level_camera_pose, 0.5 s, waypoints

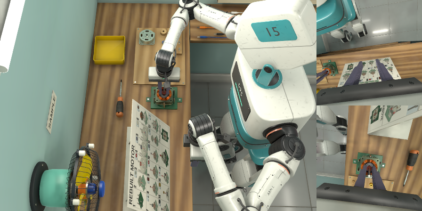R 19 1501 856, 0 100 0, -100 0 3, 20. L 121 1295 473, 0 100 0, -2 0 -100, 51. Base. Camera 1578, 0 89 46, 100 1 0
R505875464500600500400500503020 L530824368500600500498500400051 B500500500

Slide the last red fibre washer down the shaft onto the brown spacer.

R505876464500600500400500503035
